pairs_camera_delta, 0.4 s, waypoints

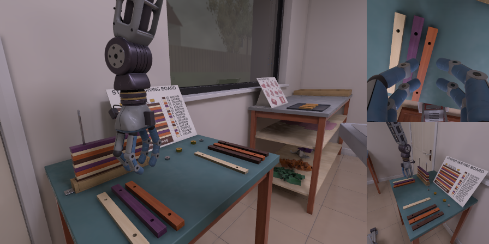R -108 104 450, 4 97 23, 51 -21 83, 26, tips 19 -21 147, 18 21 147, -18 21 146, -18 -21 147. Base. Camera 1132, -4 -97 -23

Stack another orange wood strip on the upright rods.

position x=+15 y=+35 z=-11 rotation rx=+0.5 ry=+14.3 rz=+2.8 grip=+1 thumb thumb_x=+0 thumb_y=+0 thumb_z=+0 index index_x=+0 index_y=+0 index_z=+0 middle middle_x=+0 middle_y=+0 middle_z=+0 ring ring_x=+0 ring_y=+1 ring_z=-1 | base forward=+0 left=+0 turn_left=+0.0
